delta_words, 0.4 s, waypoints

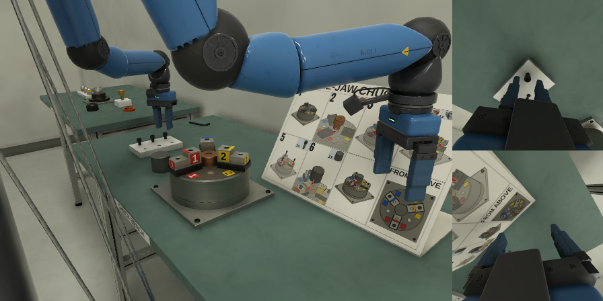R 288 255 508, 0 100 0, 5 0 -100, 94. L -234 325 1133, 0 100 -1, 93 0 -37, 34. Base. Camera 398, -1 35 93, 100 3 0

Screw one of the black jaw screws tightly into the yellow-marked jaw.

R right 0 L right 1 down 25 away 1 tipaway 0 B500500500
